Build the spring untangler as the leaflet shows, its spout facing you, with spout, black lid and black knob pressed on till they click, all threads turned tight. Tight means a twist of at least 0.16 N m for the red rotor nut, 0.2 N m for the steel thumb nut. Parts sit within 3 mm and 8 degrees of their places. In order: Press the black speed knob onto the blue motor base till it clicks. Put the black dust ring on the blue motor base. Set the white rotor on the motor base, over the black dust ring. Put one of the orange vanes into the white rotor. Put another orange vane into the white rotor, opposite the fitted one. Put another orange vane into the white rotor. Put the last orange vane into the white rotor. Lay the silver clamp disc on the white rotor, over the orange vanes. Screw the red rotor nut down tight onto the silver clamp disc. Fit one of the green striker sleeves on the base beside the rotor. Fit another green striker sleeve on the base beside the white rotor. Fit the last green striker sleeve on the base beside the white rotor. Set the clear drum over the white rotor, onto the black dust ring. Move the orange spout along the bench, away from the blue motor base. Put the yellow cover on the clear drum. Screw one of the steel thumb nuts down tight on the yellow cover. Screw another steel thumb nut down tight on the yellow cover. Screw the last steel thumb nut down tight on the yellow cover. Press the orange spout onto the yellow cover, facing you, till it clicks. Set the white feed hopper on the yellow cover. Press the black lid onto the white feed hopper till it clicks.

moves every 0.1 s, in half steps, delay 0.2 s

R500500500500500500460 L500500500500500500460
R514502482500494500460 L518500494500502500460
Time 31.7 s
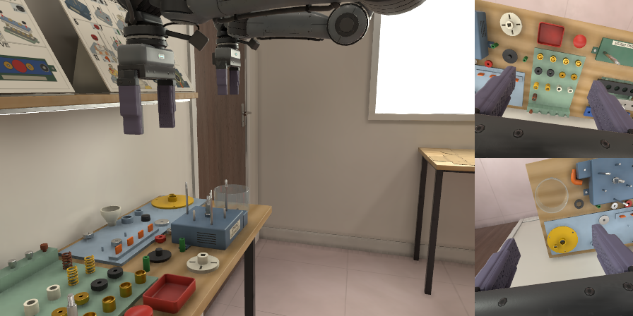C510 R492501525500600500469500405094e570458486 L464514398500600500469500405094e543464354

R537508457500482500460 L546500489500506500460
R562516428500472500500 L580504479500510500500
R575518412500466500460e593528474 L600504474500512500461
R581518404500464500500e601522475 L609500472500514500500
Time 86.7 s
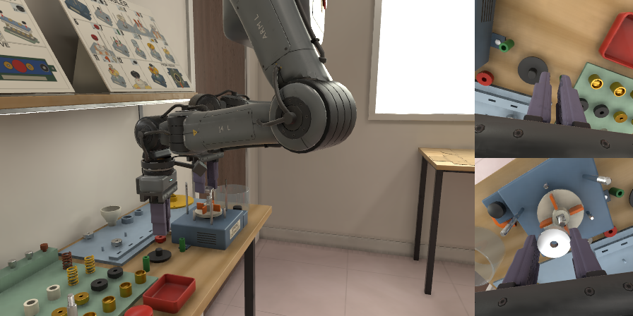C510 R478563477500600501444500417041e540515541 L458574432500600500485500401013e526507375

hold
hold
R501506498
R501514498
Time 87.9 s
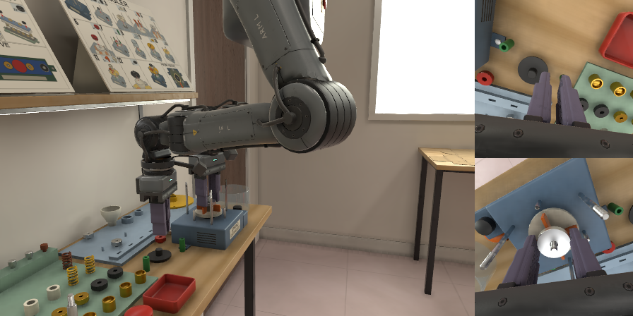C510 R480571474500600500446500416041e542516538 L458574432500600500485500401013e526507375

R500502500500500500510
R500502500500500500508
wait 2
R500494500 L498500506
R500470500 L490506530500504500500
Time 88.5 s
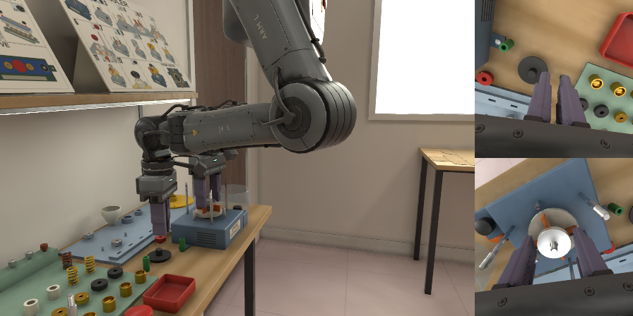C510 R480571474500600500446500416049e542516538 L458574432500600500485500401013e526507375

R497448507499500502500 L478510558500508500526
R485458546499498513500 L467516586500514500500
R479484587500496522500 L462522601500516500500
R485506613499496523500 L468530604501516498500
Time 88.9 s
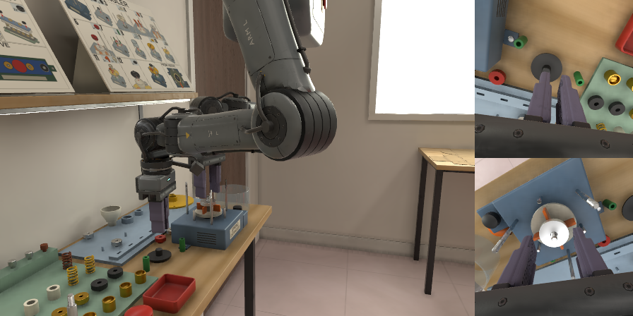C510 R479564475498600499446498416049e540516540 L455575440500600499481499402013e520510377

R494518619499496519500 L472536588503514499500
R510522617499494508500 L479534561502510501500
R525524617501494498500 L487526536
R542526613504496486500e583482372 L494514515500502500500
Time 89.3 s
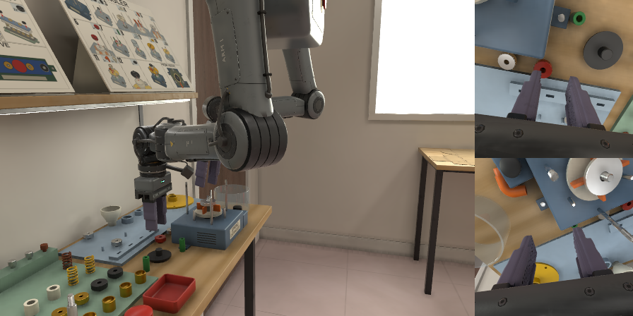C510 R476565500483599498450490414049e557509550 L447583461500600500470500405039e505517390

R550524603505496478500e530492413
R543516579505496478500e508496456
R535512551502496484500e501498487
R520506526502498490500e498500504
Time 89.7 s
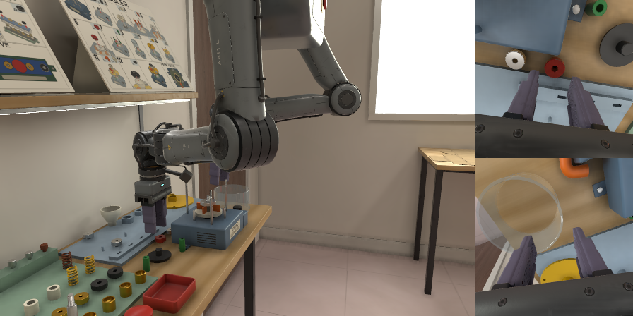C510 R485570522494600499452496412049e577506522 L446585465500600500469500405039e502518395

R506502507e500502506
Re499500508
hold
hold
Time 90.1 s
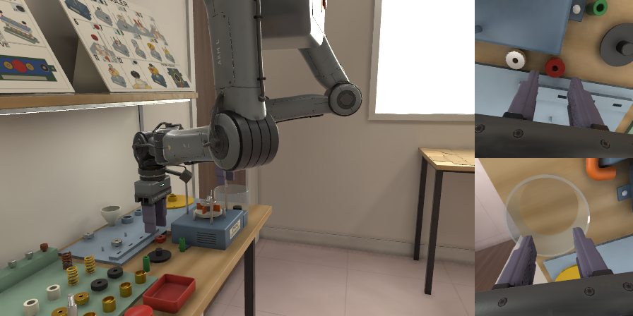C510 R489571527500600500453500412049e577505519 L446585465500600500469500405039e502518395

L512518496
L524534495
L519536495
L507530499500500500461
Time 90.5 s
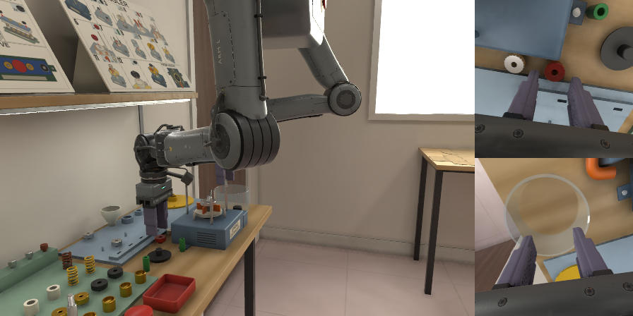C510 R489571527500600500453500412049e577505520 L448588464500600500469500405039e503517395

L500516500
hold
hold
hold
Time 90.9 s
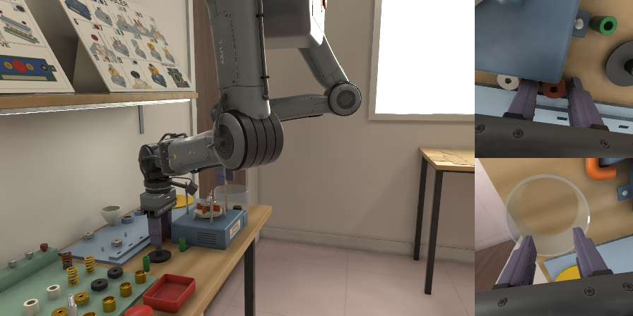C510 R489571527500600500453500412049e577505520 L450593464500600500469500405039e504517395

hold
L500496500
L500472500
L500444500
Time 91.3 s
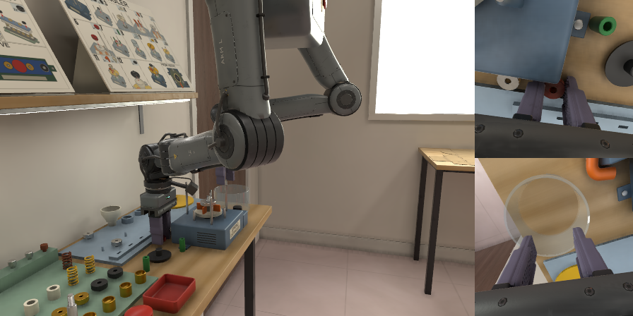C510 R489571527500600500453500412049e577505520 L450593464500600500469500405026e504517395

L500424500
L505422498500496500500
L524444495500474496500
R500500500 L545468491498450490500
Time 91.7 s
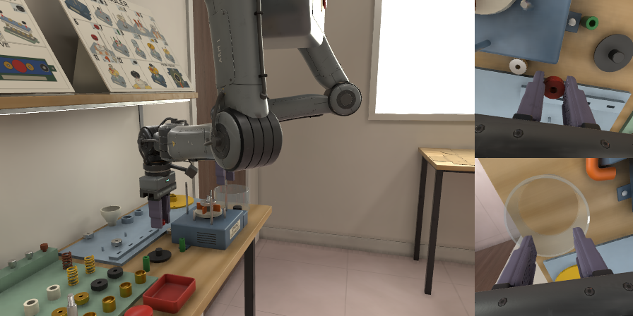C510 R489571527500600500453500412049e577505520 L450580464500600500469500405026e503517392

L561474495496434490500
L565472499497430492500
L562470506496430494500
L558470516495428496500
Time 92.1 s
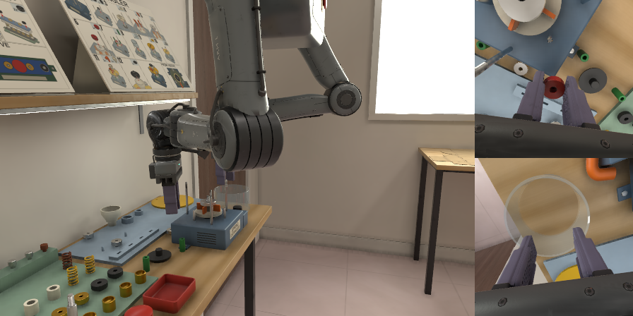C510 R489571527500600500453500412049e577505520 L460571462506600500508499400026e503516387

L553470529496428500500
L548472535496430505500
L541482537497432507500
L533494535499438508500
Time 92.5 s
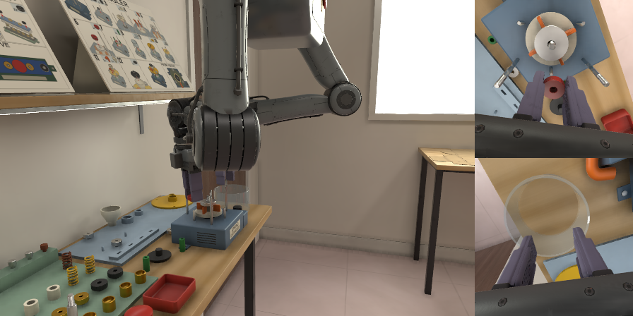C510 R489571527500600500453500412049e577505520 L473565467506600500558496419026e495515382

L524500530500454504500
L515500521501468503500
L508500512499484502500
hold
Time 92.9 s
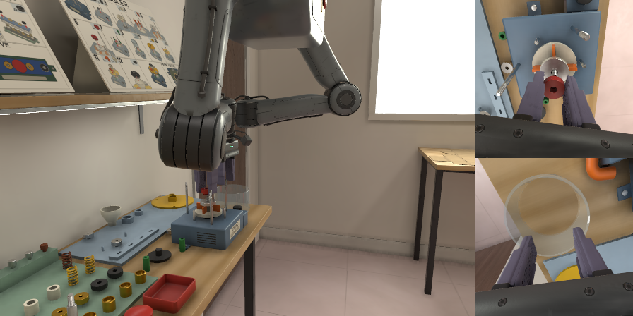C510 R489571527500600500453500412049e577505520 L479563473501600500586499449026e483516386

L500500500
hold
L500502500
L498508499
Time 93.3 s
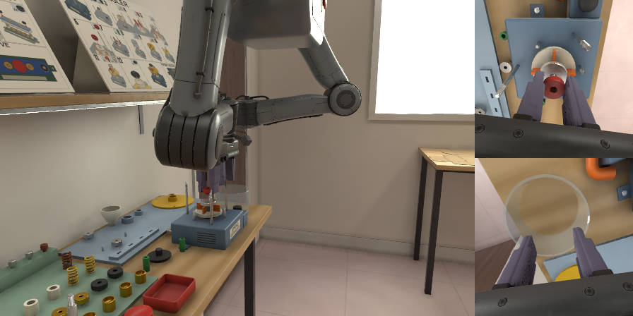C510 R489571527500600500453500412049e577505520 L480563474500600500588500452026e481516388

L500514500500498500500
L500516500
L500516500502506501500
L500510500502532501500
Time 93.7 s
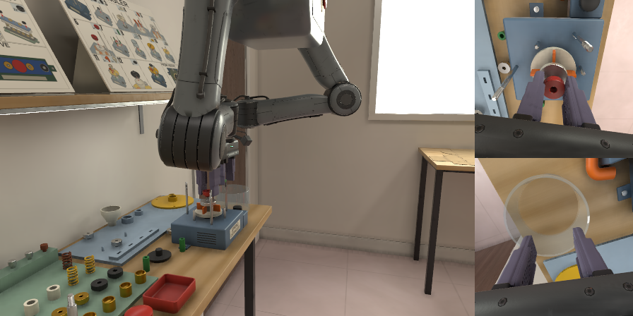C510 R489571527500600500453500412049e577505520 L480566474500600500588500453026e483516388

L503504499500560500500
L501502498500574500500
L501502498500572500500
L501502498500544500500
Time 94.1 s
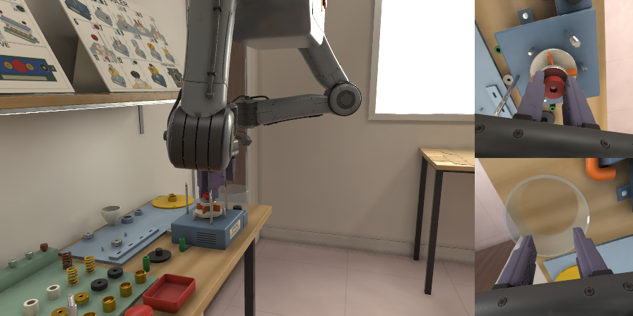C510 R489571527500600500453500412049e577505520 L480567474500600500570500428026e486516387

hold
hold
L500502500
L500502500500502500510
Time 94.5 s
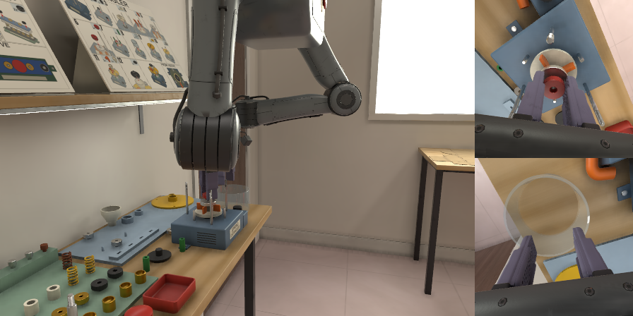C510 R489571527500600500453500412049e577505520 L480567474500600500549500413026e489516386

L500502500500502500506
hold
hold
hold
hold
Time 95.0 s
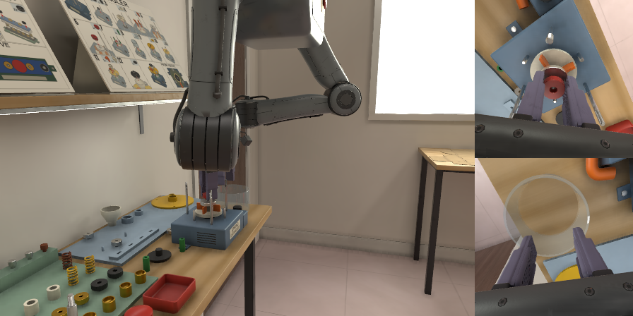C510 R489571527500600500453500412049e577505520 L480567474500600500548500412026e489516386

L496500498
L474500494
L457500489
L475500481
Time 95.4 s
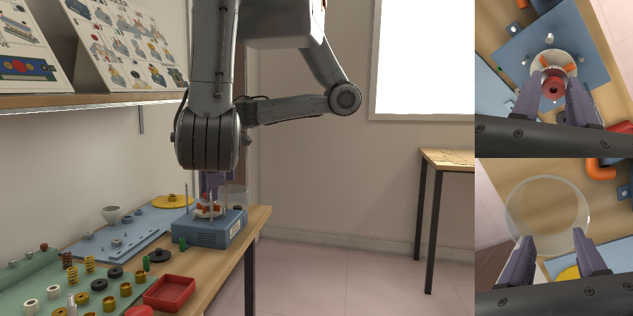C510 R489571527500600500453500412049e577505520 L480567474500600500548500412032e489516386

L504498480
L544500503
L569502533
L554500537498500499500
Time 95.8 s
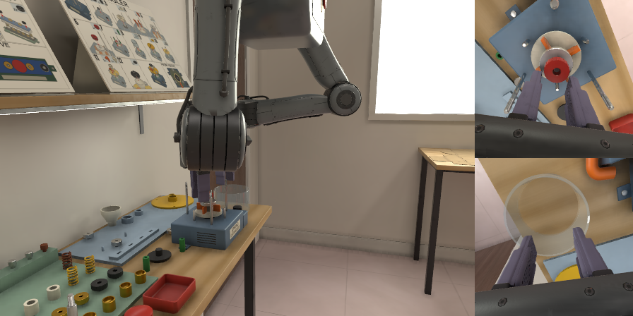C510 R489571527500600500453500412049e577505520 L475567470501600500548500412032e491516383

L509500525
L456500497
L432500470
L448500463
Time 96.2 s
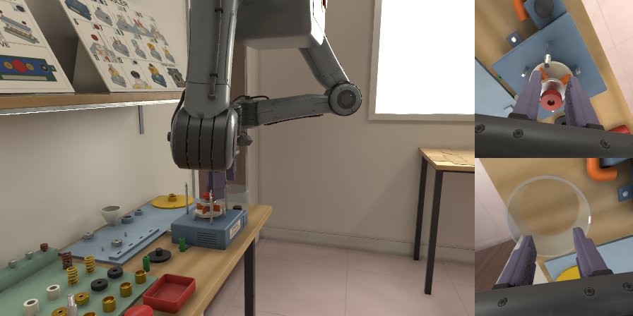C510 R489571527500600500453500412049e577505520 L483567477500600500549500413032e487517388

L491500475
L544500503
L569500531
L552500537
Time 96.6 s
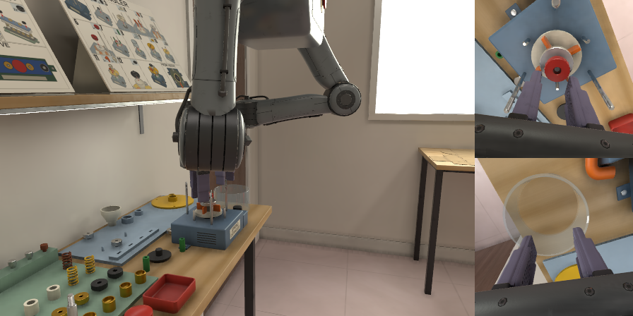C510 R488571527500600500453500412049e577505520 L475567470500600500549500413032e491516383

L509500525
L456500497
L431500469
L446500463
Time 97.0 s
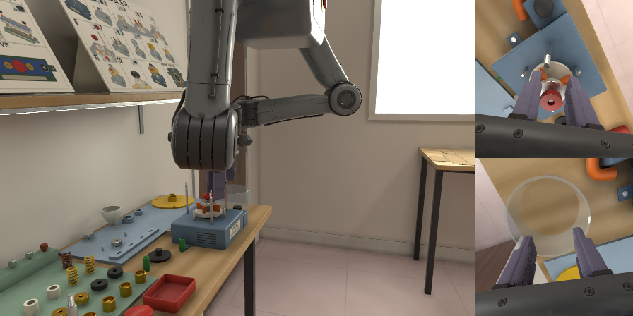C510 R489571527500600500453500412049e577505520 L484568477500600500549500413032e487517388

L491500475
L544500503
L569500531
L552500537
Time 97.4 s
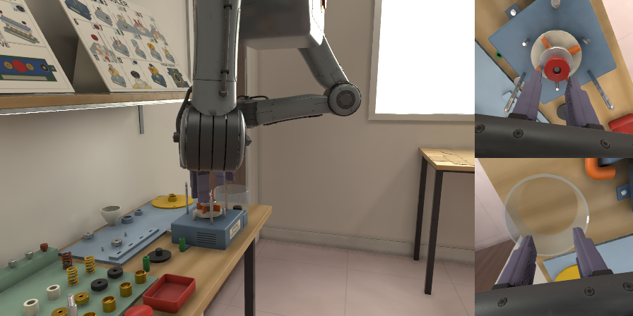C510 R488571527500600500453500412049e577505520 L475568470500600500549500413032e491516383

L509500525
L456500497
L431500469
L448500463
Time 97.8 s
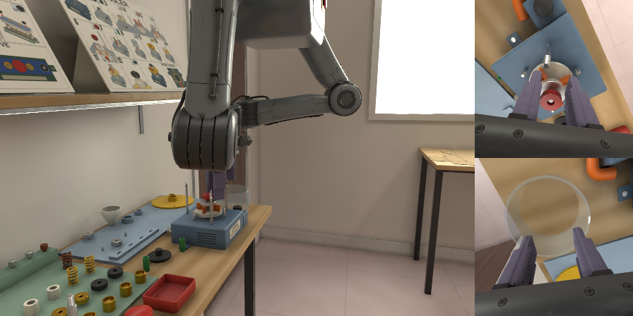C510 R489571527500600500453500412049e577505520 L484568477500600500549500413032e487517388

L491498475
L544500503
L569502531
L552502537
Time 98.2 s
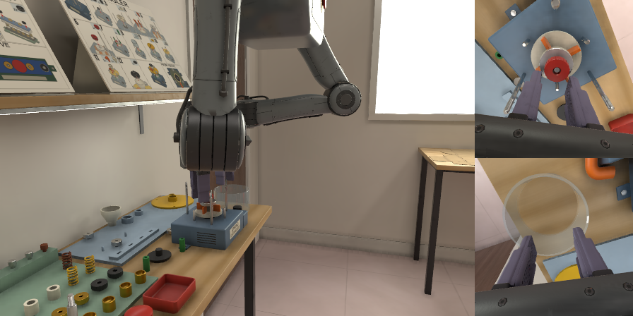C510 R488571527500600500453500412049e577505520 L475568470500600500549500413032e491516383

L509500525
L456500497
L429500468
L446500463
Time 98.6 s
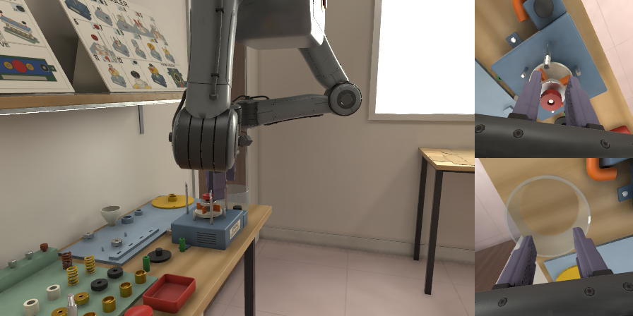C510 R489571527500600500453500412049e577505520 L484568477500600500549500413032e488517388

L493498475
L544500503
L569500531
L552500537
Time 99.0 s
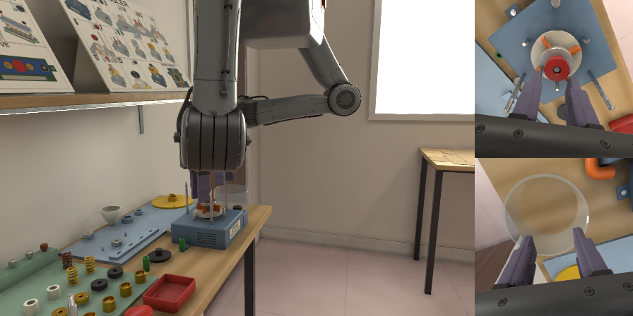C510 R488571527500600500453500412049e577505520 L475568470500600500549500413032e491516383

L509500525
L456500497
L431500469
L446500463
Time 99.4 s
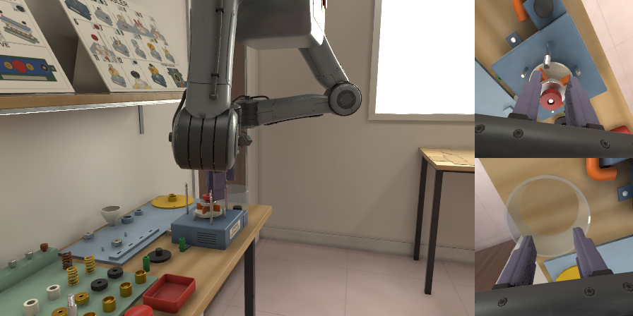C510 R489571527500600500453500412049e577505520 L484568477500600500549500413032e488517388

L491500475
L544500503
L569500531
L552502537
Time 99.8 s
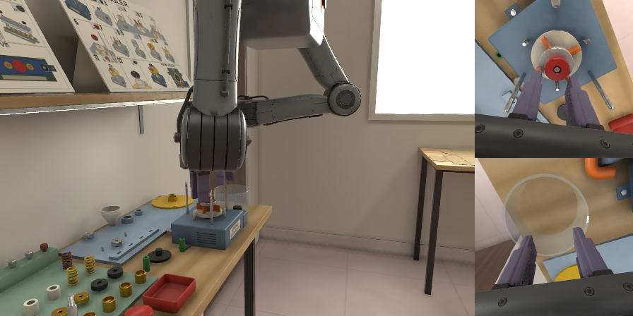C510 R488571527500600500453500412049e577505520 L475568470500600500549500413032e491516383

L510502528
L458500498
L429498468
L436498456
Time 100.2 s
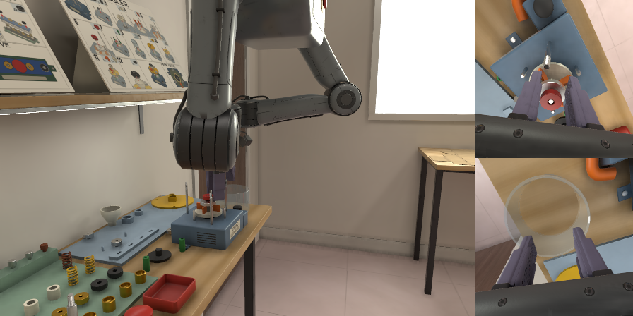C510 R489571527500600500453500412049e577505520 L484568477500600500549500413032e488517388

L481498468
L544502503
L575502533
L562502543
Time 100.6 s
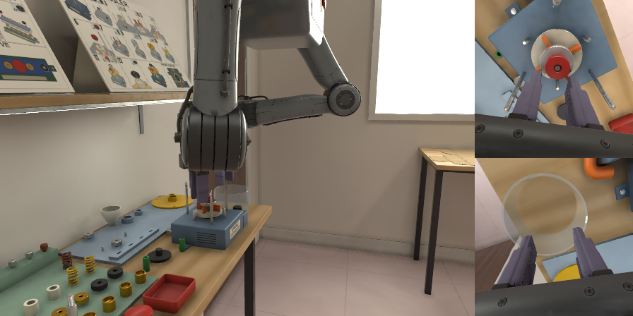C510 R488571527500600500453500412049e577505520 L475568470500600500549500413032e491516383

L519502532
L460500498
L430500466
L438498457
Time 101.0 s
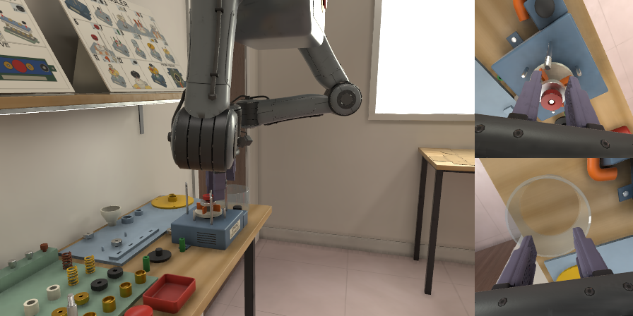C510 R490571527501600500453500412049e577505520 L484568477499600500549500413032e487517388

L478498469
L520500500
L536502524
L527500524
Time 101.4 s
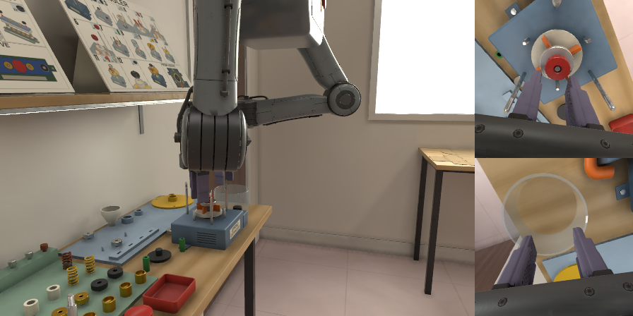C510 R488571527500600500453500412049e577505520 L475568470500600500549500413032e492516383

hold
hold
hold
L500500500500500500467
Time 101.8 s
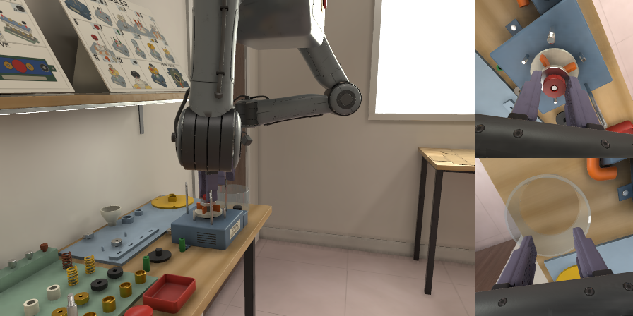C510 R489571527500600500453500412049e577505520 L480568474500600500549500413032e489516386

hold
hold
L500500500
hold
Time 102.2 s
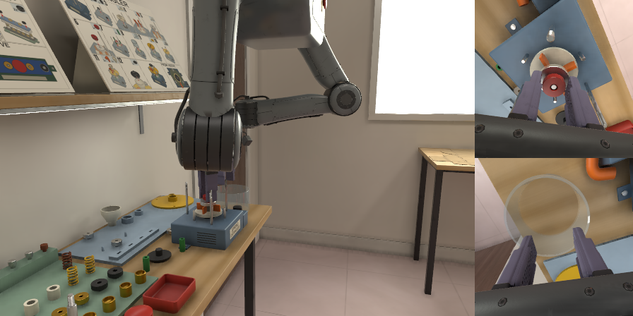C510 R489571527500600500453500412049e577505520 L479568474500600500549500413032e489516385

hold
L500500500500508500500
L502500501500542500500
L502500501500580500500
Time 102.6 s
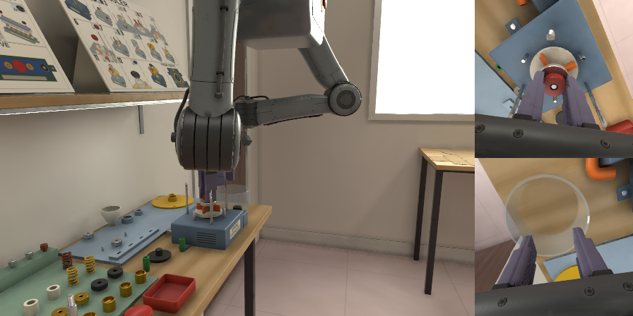C510 R489571527500600500453500412049e577505520 L479568473500600500548500413026e489516386

L500500500500598500500
L500500500500602500500
L500500500500602500500
L498500499500598500500
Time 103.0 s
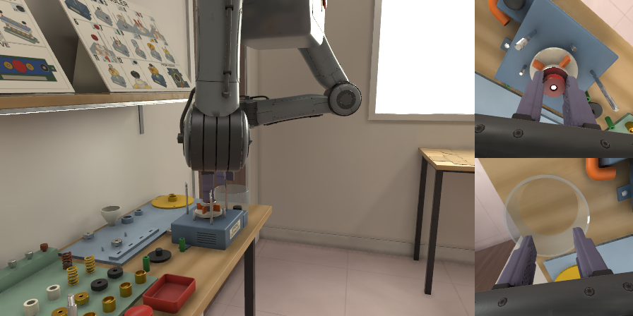C510 R489571527500600500453500412049e577505520 L479568474500600500501500400027e493516385

L500500500500576500500
L500500500500552500500
L500500500500540500500
L500500500500536500500
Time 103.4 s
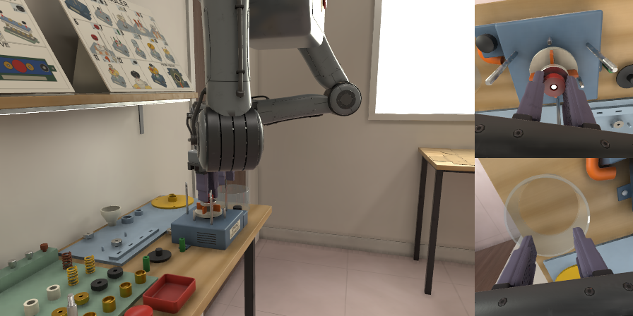C510 R489571527500600500453500412049e577505520 L479568474500600500438500421027e497516385

L500500500500530500500
L500500500500526500500
hold
hold
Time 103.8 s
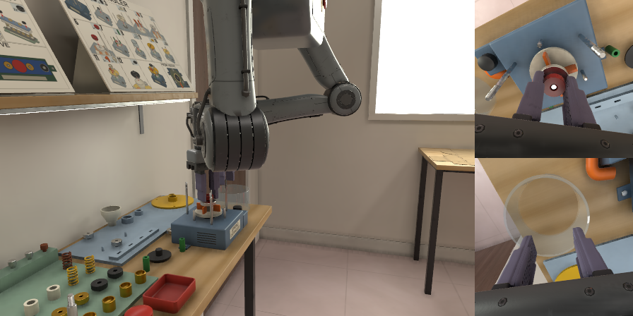C510 R489571527500600500453500412049e577505520 L479568474500600500420500440027e499516385

L500500500500502500500
hold
L500500500500502500510
L500500500500502500508
hold
L500500500500500500500
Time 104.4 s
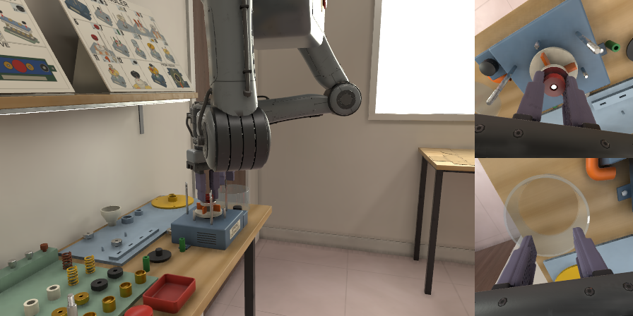C510 R489571527500600500453500412049e577505520 L479568474500600500416500446027e499516385

L500496500
L500476500
L502452494500496500490
L508444471500480500500
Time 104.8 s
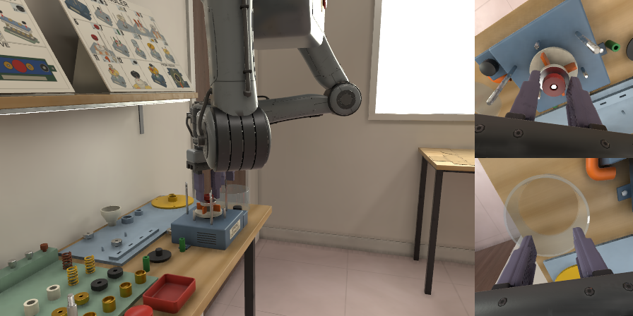C510 R489571527500600500453500412049e577505520 L479568474500600500416500446035e499516385

L509450443498462499500
L486470425498448499500
L457496426500442500500
L447538441500448500500
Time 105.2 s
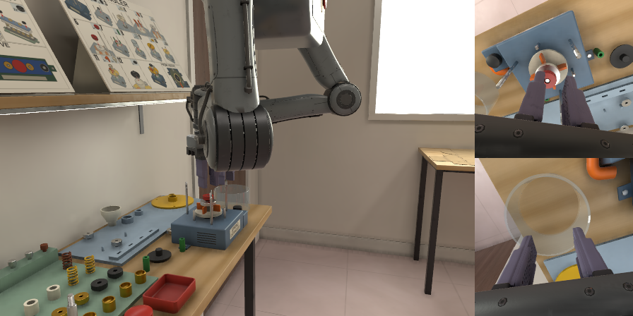C510 R489571527500600500453500412049e577505520 L481557467500600500425500434025e500515380

L452572458500460500500
L461584473500470500500
L469580481499476502500
L476562486499482502500
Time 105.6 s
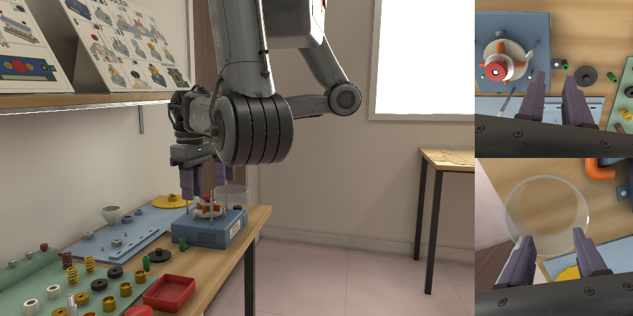C510 R489571527500600500453500412049e577505520 L471564454501600500455500411025e506511371

L483542489500490500500
L493522495500496500500
hold
hold
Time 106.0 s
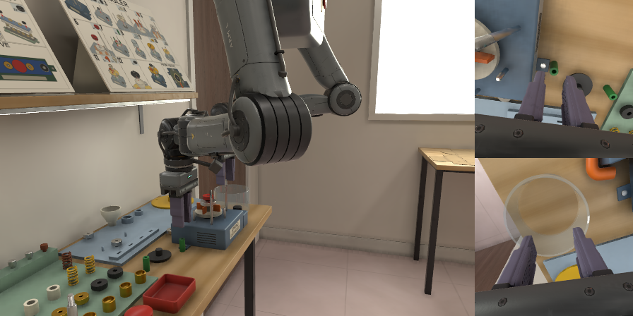C510 R489571527500600500453500412049e577505520 L465577451501600500468500405025e512511374

hold
L501526503500500500496
L499550502
L499550502
